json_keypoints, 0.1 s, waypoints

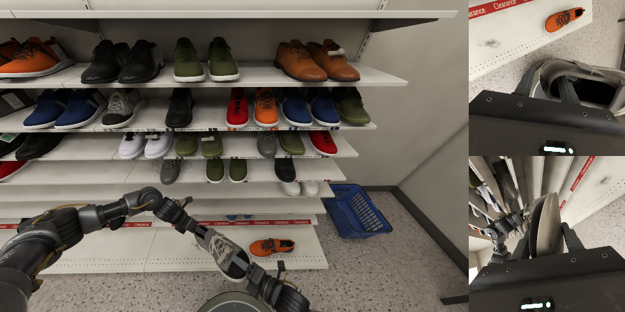R 297 -11 699, 59 73 -36, -19 -31 -93, 55. L 442 163 633, -2 -48 -88, -52 -74 42, 45. Base. Head 0 42. Camera 134 0 1375, 74 0 -67, 0 -100 0
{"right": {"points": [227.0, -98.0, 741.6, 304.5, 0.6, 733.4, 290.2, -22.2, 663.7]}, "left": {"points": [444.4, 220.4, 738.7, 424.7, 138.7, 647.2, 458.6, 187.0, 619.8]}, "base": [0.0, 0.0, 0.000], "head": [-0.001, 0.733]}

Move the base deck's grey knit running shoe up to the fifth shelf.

{"right": {"points": [226.7, -98.5, 741.1, 303.3, -1.2, 730.2, 291.4, -20.5, 669.2]}, "left": {"points": [447.4, 251.8, 795.7, 427.1, 169.0, 705.2, 460.7, 217.1, 677.0]}, "head": [0.013, 0.729]}
